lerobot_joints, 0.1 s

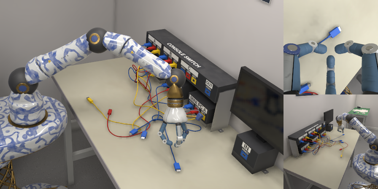R joints 16 54 -38 66 7 58 127, 499 -445 68, -14 -41 -90, -97 -15 22, 19, tips 0 -17 132, 15 9 132, -15 9 132. Torso joints 497. Base. Camera -131 -1223 909, 43 72 -53, 88 -47 7
{"j1.pos": 16.1, "j2.pos": 53.5, "j3.pos": -38.5, "j4.pos": 66.2, "j5.pos": 7.2, "j6.pos": 57.8, "j7.pos": 126.6, "grip.pos": 13, "thumb_x.pos": 0.0, "thumb_y.pos": -17.3, "thumb_z.pos": 132.3, "index_x.pos": 15.2, "index_y.pos": 8.9, "index_z.pos": 132.3, "middle_x.pos": -15.2, "middle_y.pos": 8.7, "middle_z.pos": 132.4, "t1.pos": 497.2, "forward.pos": 0.0, "left.pos": 0.0, "turn_left.pos": 0.0}

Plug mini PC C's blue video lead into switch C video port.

{"j1.pos": 15.6, "j2.pos": 57.4, "j3.pos": -39.8, "j4.pos": 66.8, "j5.pos": 6.6, "j6.pos": 53.3, "j7.pos": 129.0, "grip.pos": 14, "thumb_x.pos": 0.0, "thumb_y.pos": -17.2, "thumb_z.pos": 132.3, "index_x.pos": 14.6, "index_y.pos": 8.9, "index_z.pos": 132.4, "middle_x.pos": -15.7, "middle_y.pos": 9.5, "middle_z.pos": 132.0, "t1.pos": 497.2, "forward.pos": 0.1, "left.pos": 0.0, "turn_left.pos": 0.0}
